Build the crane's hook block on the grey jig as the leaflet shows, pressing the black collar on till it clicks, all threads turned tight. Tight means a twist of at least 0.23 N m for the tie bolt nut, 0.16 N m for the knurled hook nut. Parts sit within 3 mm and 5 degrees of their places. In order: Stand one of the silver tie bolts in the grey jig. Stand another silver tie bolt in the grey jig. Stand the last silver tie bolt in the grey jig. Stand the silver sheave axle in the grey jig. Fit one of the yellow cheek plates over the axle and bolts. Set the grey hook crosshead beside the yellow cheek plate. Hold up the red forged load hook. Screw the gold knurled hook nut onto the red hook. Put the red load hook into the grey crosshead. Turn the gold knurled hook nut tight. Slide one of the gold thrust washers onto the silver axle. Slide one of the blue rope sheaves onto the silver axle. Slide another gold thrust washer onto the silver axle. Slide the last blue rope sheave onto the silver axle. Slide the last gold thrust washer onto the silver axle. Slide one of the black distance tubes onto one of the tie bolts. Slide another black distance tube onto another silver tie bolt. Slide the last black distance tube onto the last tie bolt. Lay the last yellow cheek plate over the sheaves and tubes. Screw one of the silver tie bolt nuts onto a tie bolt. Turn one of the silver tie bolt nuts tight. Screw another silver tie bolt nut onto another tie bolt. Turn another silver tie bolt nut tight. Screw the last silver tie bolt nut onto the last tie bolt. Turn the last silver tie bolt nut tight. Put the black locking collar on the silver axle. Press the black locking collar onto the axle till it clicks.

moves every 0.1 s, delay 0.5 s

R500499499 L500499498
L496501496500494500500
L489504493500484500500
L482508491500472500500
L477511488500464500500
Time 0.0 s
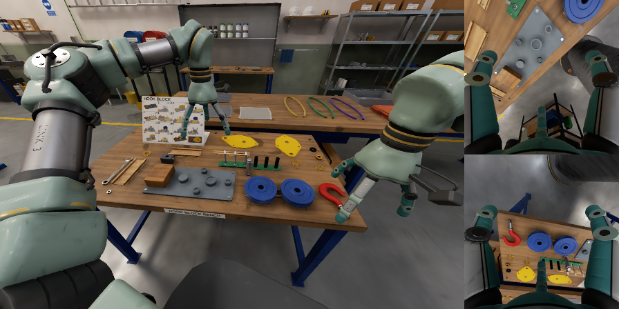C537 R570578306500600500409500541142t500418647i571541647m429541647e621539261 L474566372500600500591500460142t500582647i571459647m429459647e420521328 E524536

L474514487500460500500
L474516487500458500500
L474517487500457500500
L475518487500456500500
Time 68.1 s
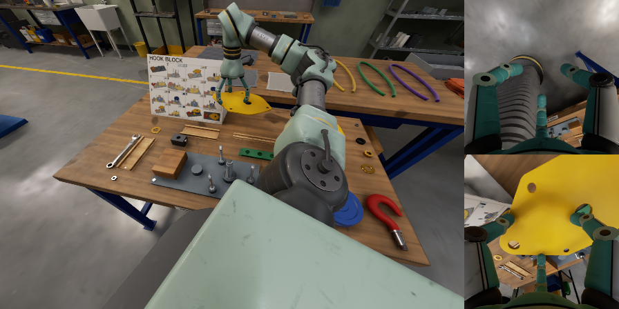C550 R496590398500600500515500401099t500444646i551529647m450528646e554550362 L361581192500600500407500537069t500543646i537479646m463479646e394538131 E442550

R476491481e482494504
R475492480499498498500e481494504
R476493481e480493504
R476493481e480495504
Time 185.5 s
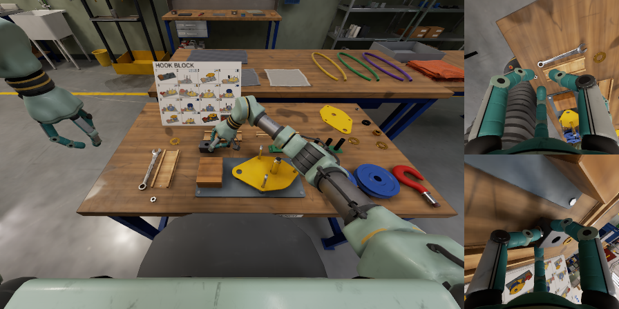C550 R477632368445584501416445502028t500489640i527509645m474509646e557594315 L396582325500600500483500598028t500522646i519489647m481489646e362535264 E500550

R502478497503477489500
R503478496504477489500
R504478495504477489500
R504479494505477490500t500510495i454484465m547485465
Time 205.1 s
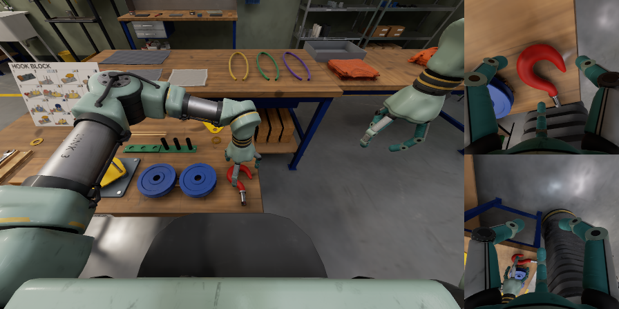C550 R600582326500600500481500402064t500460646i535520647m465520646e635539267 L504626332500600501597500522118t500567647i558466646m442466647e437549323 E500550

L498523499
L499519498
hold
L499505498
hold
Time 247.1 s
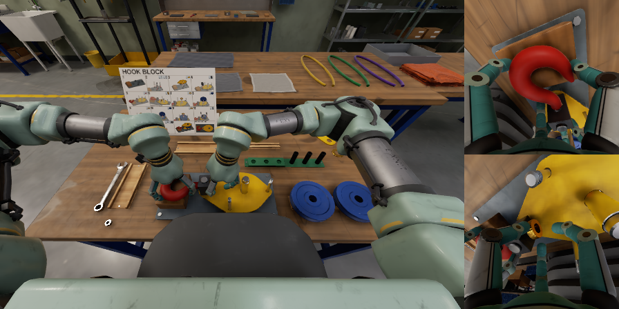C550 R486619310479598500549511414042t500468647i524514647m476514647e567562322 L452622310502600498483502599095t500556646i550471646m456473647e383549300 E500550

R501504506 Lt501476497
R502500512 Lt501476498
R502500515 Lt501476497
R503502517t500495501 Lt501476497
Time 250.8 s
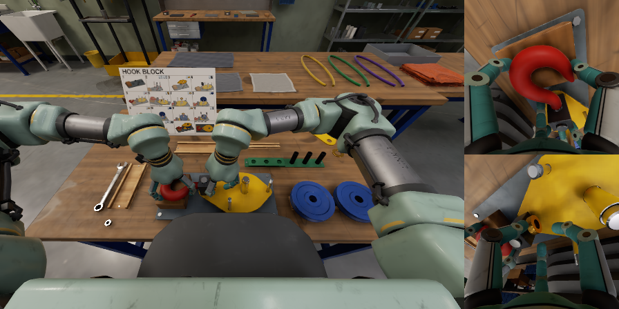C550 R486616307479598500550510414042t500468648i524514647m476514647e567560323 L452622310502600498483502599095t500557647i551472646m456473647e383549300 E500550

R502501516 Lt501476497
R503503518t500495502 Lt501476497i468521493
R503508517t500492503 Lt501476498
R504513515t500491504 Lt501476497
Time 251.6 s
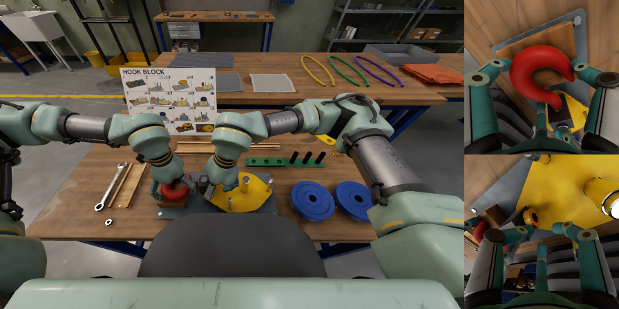C550 R486616307479598500551511414036t500478644i524514647m476514647e566560323 L452622310502600498483502599095t500557647i550472646m456473647e384549301 E500550

R501489466t500503499 Lt501476498m518515497
R501500471t500504498 Lt501476498
R501506486t500504498 Lt501477498
R501505500 Lt501476498
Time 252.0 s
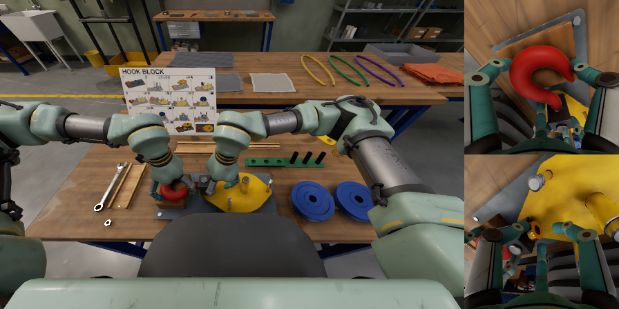C550 R486618311479598500550510414042t500468648i524514647m476514647e567561322 L452622310502600498483502599095t500557647i550472646m456473646e383549300 E500550

R502501509 Lt501476497
R502499514 Lt501476497
R502501516 Lt501476498
R502503517t500495502 Lt501476498
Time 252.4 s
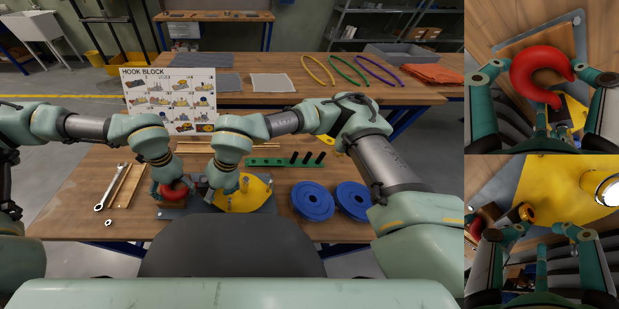C550 R486616303479598500550510414040t500471647i524514647m476514647e565560323 L452622310502600498483502599095t500557647i550472646m456473647e384549300 E500550

R503508516t500492503 Lt501476497
R503512515t500490504 Lt501476497i468522493
R503511512t500490504 Lt501476497i469522493
R501500508t500493503 Lt501475497
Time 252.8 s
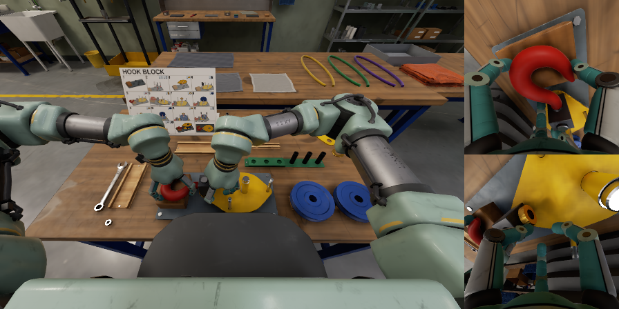C550 R486616304479598500550510414036t500477644i524514647m476514647e566561323 L452622310502600498483502599095t500557647i550472646m456473647e384549300 E500550

R501490495 Lt501476497
R501484475t500501500 Lt501476498
R501489465t500504499 Lt501477498
R501499470t500505498 Lt501477498
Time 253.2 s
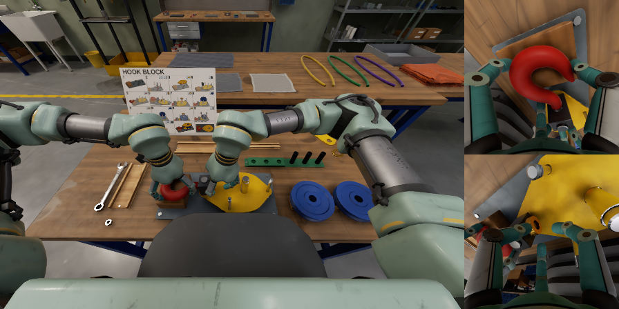C550 R486618310479598500550511414040t500471646i524514647m476514647e567560323 L452622310502600498483502599095t500557647i550472646m456473647e383549300 E500550

R501505486 Lt501476498
R502505500 Lt501476498
R501501509 Lt501476497
R502500514 Lt501476497
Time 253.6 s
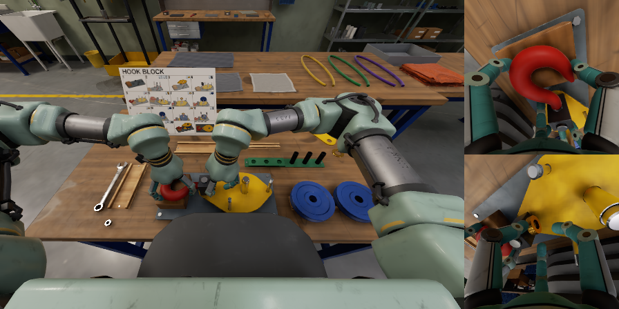C550 R486616307479598500550510414042t500468648i524514647m476514647e567560323 L452622310502600498483502599095t500557647i550472646m456473647e383549300 E500550

R502501516t500497501 Lt501476498
R502503517t500495502 Lt501476498
R503508517t500492503 Lt501477497i468522493
R504513515t500490504 Lt501476497
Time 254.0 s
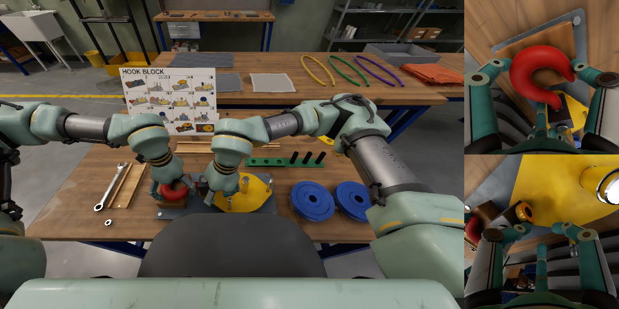C550 R486617302479598500550510414038t500474646i524514647m476514647e565561323 L452622310502600498483502599095t500557647i550472646m456473647e384549300 E500550

R503510511t500491504 Lt501475497i469521493
R501500507t500494503 Lt501475497
R501489495 Lt501476498
R501484475t500501500 Lt501476498
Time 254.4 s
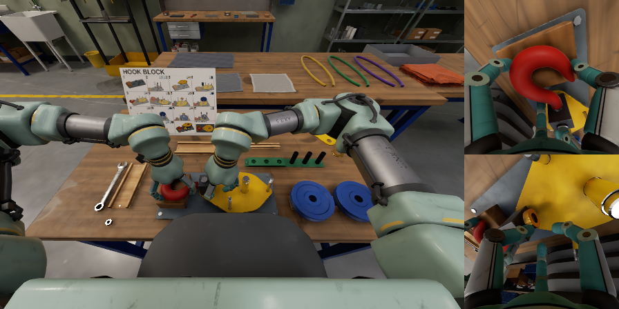C550 R486616307479598500550511414035t500478644i524514647m476514647e566560323 L452622310502600498483502599095t500557647i550472646m456473647e384549300 E500550

R501489465t500504499 Lt501477498
R501499470t500505498 Lt501476498
R501506486 Lt501476498
R502505500 Lt501476498
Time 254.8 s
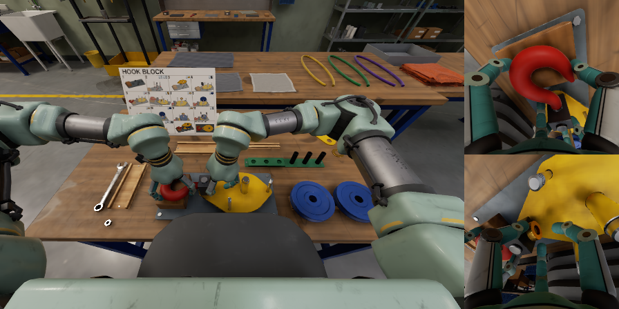C550 R486618311479598500550510414043t500467648i524514647m476514647e567561322 L452622310502600498483502599095t500557647i550472646m456473647e383549300 E500550

R501501510 Lt501476497
R502499514 Lt501476497
R502501516t500497501 Lt501476498
R502503517t500494502 Lt501476498
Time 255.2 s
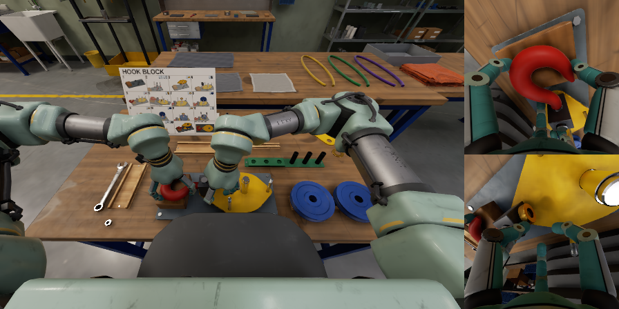C550 R486616302479598500550510414040t500471647i524514647m476514647e565559323 L452622310502600498483502599095t500557647i550472646m456473647e383549300 E500550

R503508517t500492503 Lt501476497
R504512515t500490504 Lt501476497
R503511512t500490504 Lt501476498
R501500507t500494503 Lt501475498
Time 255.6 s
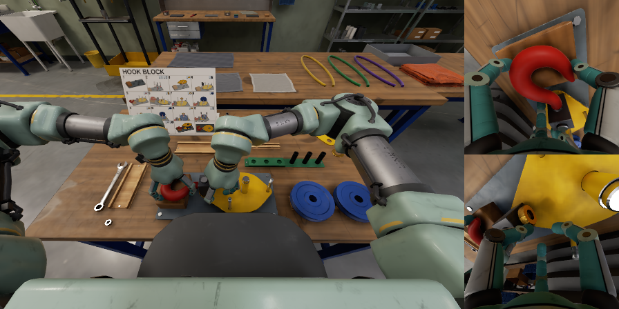C550 R486616304479598499550510414036t500477645i524514647m476514647e566560323 L452622310502600498483502599095t500557647i550472646m456473647e384549300 E500550

R500489495 Lt501475497
R501483475t500501500 Lt501476497
R502486466t500504499 Lt501477498
R502491472t500505498 Lt501477498
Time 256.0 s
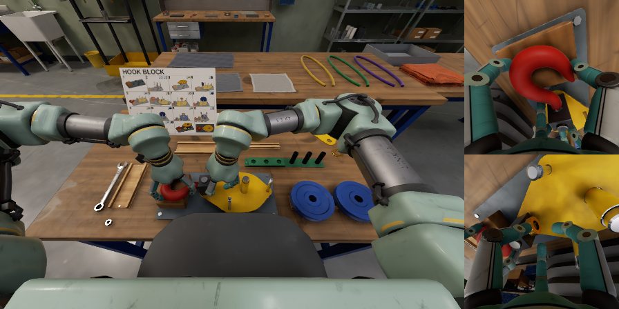C550 R486618310479598500550511414040t500471646i524514647m476514647e567560323 L452622310502600498483502599095t500557647i550472646m456473647e383549300 E500550

Lt501477498
R501498494 L502497500t501476498
Lt501476498
Lt501476498
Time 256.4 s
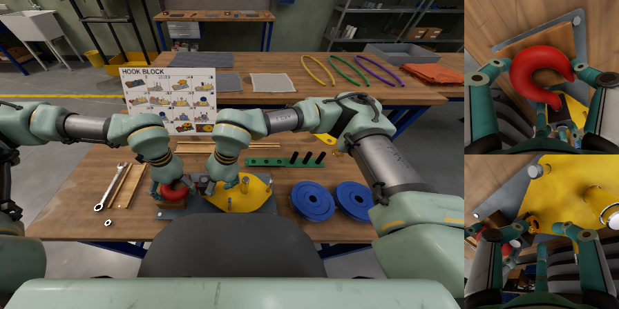C550 R486616307479598500550510414042t500468648i524514647m476514647e567560323 L452622310502600498483502599095t500557647i550472646m456473647e383549300 E500550

R501500499 Lt501476497
R501505499 Lt501476497
R501509499 Lt501476498
R501508503 Lt501476498
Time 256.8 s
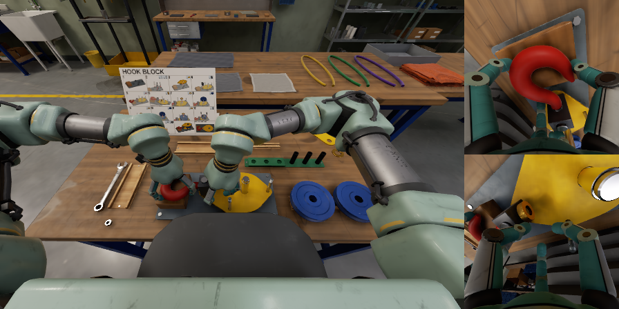C550 R486614302480598500550510414039t500472646i524514647m476514647e565559323 L452622310502600498483502599095t500557647i550472646m456473647e383549300 E500550

R501503508 Lt501476498
R501499513 Lt501476498
R502499516t500497501 Lt501476498
R502502517 Lt501476497
R503506517t500492503 Lt501476497i469522493
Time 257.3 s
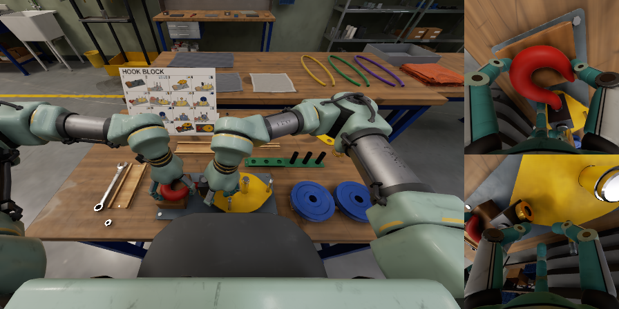C550 R486616302480598500550510414039t500472646i524514647m476514647e565560323 L452622310502600498483502599095t500557647i550472646m456473647e383549300 E500550

R503511515t500490504 Lt501476497
R503513512t500490504 Lt501476498
R502505508t500493503 Lt501476498
R501493503 Lt501476498
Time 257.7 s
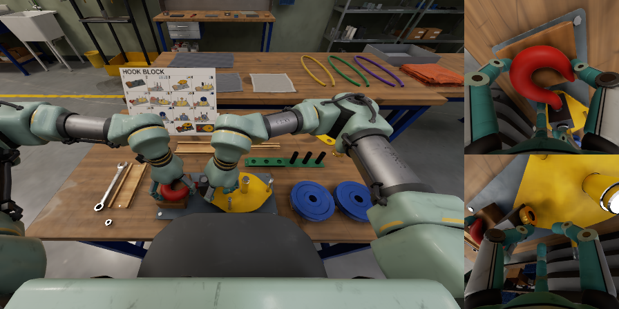C550 R486616306479598499551510414035t500478644i524514647m476514647e566560323 L452622310502600498483502599095t500557647i550472646m455474647e384549300 E500550

R501485485 Lt501476497
R501484468t500504499 Lt501476498
R501494466t500505498 Lt501476498
R501503477t500505498 Lt501477498
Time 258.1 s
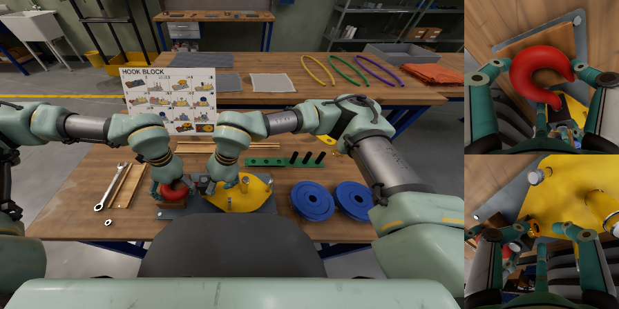C550 R486618310479598500550511414042t500468648i524514647m476514647e567561323 L452622310502600498483502599095t500557647i550472646m456473647e383549300 E500550

R502506494t500502499 Lt501476498
R502503505 Lt501476498
R502500512 Lt501476498
R502500515 Lt501476498
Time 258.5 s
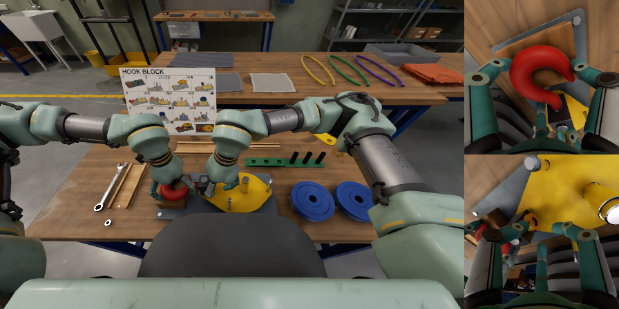C550 R486615306479598500550510414041t500469648i524514647m476514647e566559323 L452622310502600498483502599095t500557647i550472646m456473647e383549300 E500550

R502502517t500495502 Lt501476498
R502505518 Lt501476497
R502509517t500489504 Lt501476497i468522493
R503511516t500485506 Lt501476498i469522494
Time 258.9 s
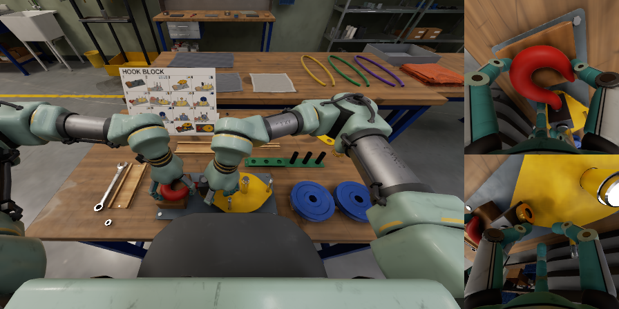C550 R486616303479598500550510414037t500475645i524514647m476514647e565560323 L452622310502600498483502599095t500557647i550472646m456473647e384549300 E500550

R502505513t500481507 Lt501476498
R502498509t500476509 Lt501476498
R501493491t500473509 Lt501476497i469522493
R501492473 Lt501475497
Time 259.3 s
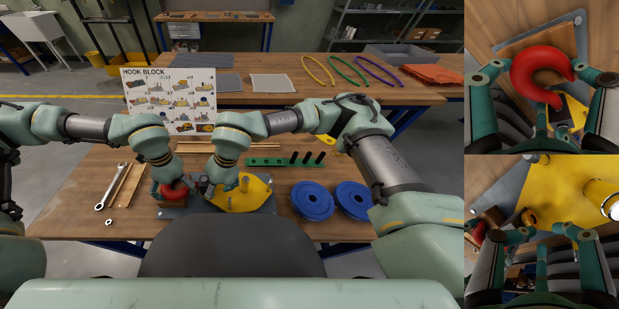C550 R486616308479598499551510414032t500483642i524514647m476514647e566560324 L452622310502600498483502598095t500557647i550472646m455474647e384549301 E500550

R501495466t500503499 Lt501475497
R500502475t500508498 Lt501475497
R499504491t500509498 Lt501477498
R500504502t500510498 Lt501477498m517516497
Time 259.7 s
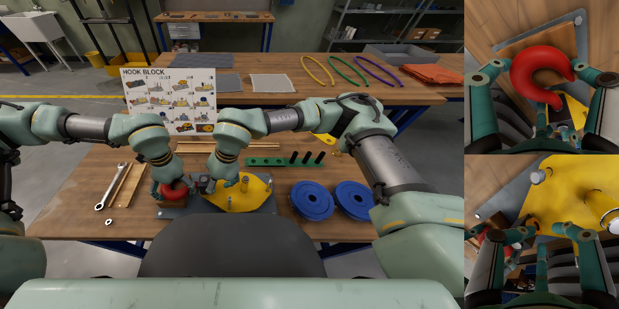C550 R486617311479598500550511414040t500471647i524514647m476514647e567560323 L452622310502600498483502598095t500557647i550472646m455474647e383550301 E500550

R500503508t500511498 Lt501477498i468520494
R501503511t500511498 Lt501477498
R502505513t500509498 Lt501477498m517517497
R503508514499500499500 Lt501477498
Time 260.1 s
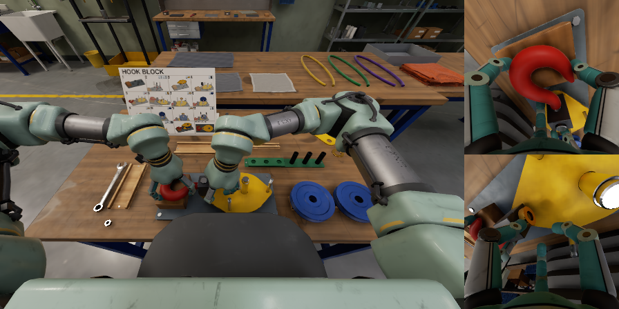C550 R486616303479598501549511413045t500464648i524514647m476514647e565559323 L452622310502600498484502599095t500557647i551473646m457472647e383549299 E500550

R504511513 Lt501476498i467521493
R504512511t500500501 Lt501476498
R504506509t500497502 Lt501476497
R504498504t500494503 Lt501476497
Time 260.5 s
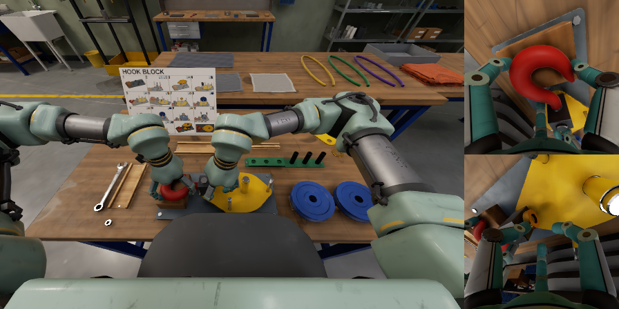C550 R486616306479598501550512414039t500473646i524514647m476514647e566559323 L452622310502600498484502599095t500557647i551473646m456473647e383549300 E500550

R502491486t500493503 Lt501476497i468520493
R501487469t500495502 Lt501476497
R501494466 Lt501476497m518516496
R502503477t500499500 Lt501477498
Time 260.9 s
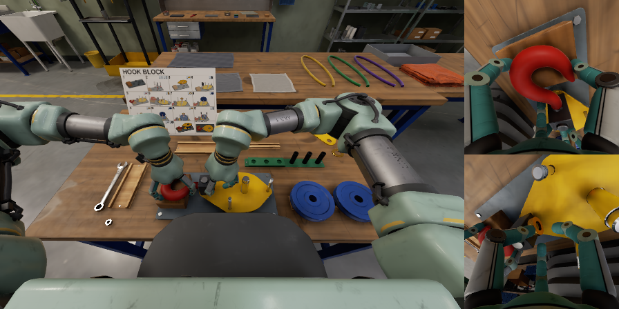C550 R485617310478598501550512414034t500480643i524514647m476514647e567560323 L452622310502600498484502599095t500557647i550473646m456474647e384549300 E500550

R502506493 Lt501477498
R502503505 Lt501477497i468521493
R501500512 Lt501476497
R502500516 Lt501476497
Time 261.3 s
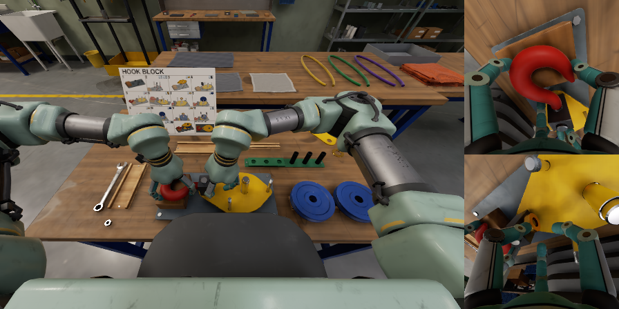C550 R486615306479598500550511414039t500472647i524514647m476514647e566559323 L452622310502600498484502599095t500557647i550472646m456473647e383549299 E500550

R502502518 Lt501476497
R502505519t500492502 Lt501476498
R503509518t500489504 Lt501476498m519515497
R502511516t500485505 Lt501476497i469522493
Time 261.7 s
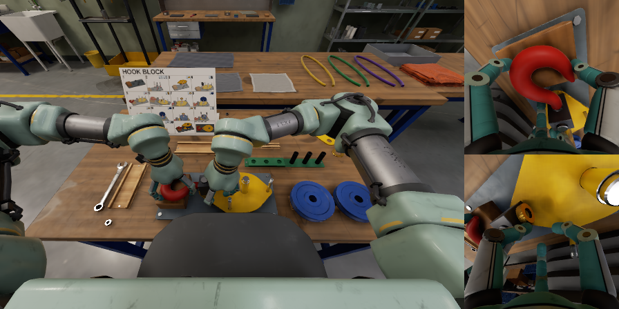C550 R486616303479598500550511414038t500475646i524514647m476514647e565560323 L452622310502600498483502599095t500557647i550472646m456474647e383549300 E500550

R502504514t500480507 Lt501476497
R502497510t500475509 Lt501476497m519514496
R502491493t500471510 Lt501476498
R500490474t500469510 Lt501476498
